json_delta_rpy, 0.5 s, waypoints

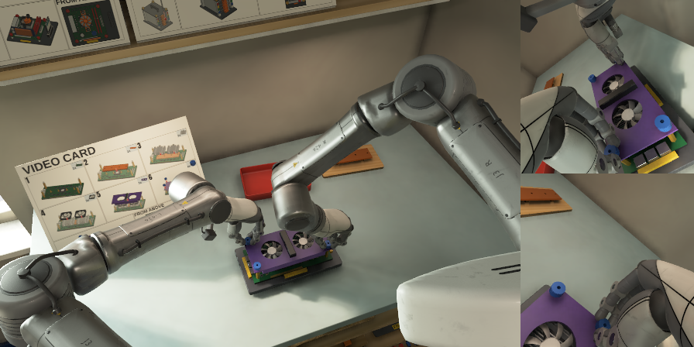R 529 -84 903, -1 0 -100, 10 -100 0, 7, tips 17 39 133, 25 63 135, 6 62 134, -11 46 60. L 603 101 904, -1 2 -100, -9 100 2, 6, tips 17 -40 133, 26 -63 135, 7 -62 135, -11 -46 60. Base. Camera 33 224 1734, 67 -19 -72, -31 -95 -3

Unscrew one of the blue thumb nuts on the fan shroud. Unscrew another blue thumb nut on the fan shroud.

{"right": {"position": {"x": -0.8, "y": -1.3, "z": 1.4}, "rotation": {"roll": -0.2, "pitch": -0.4, "yaw": 55.0}, "grip": 0.00, "thumb": {"thumb_x": 0.0, "thumb_y": 23.1, "thumb_z": -10.0}, "index": {"index_x": -2.5, "index_y": -12.5, "index_z": -4.8}, "middle": {"middle_x": -0.2, "middle_y": -10.0, "middle_z": -5.2}, "ring": {"ring_x": 0.0, "ring_y": -0.7, "ring_z": 0.1}}, "left": {"position": {"x": -2.5, "y": -2.2, "z": -0.7}, "rotation": {"roll": -1.0, "pitch": -0.2, "yaw": 55.3}, "grip": 0.00, "thumb": {"thumb_x": 0.0, "thumb_y": -18.9, "thumb_z": -7.8}, "index": {"index_x": -2.0, "index_y": 11.4, "index_z": -4.1}, "middle": {"middle_x": -0.8, "middle_y": 10.2, "middle_z": -5.1}, "ring": {"ring_x": 0.0, "ring_y": 0.3, "ring_z": -0.2}}, "base": {"forward": 0.0, "left": 0.1, "turn_left": 0.0}}
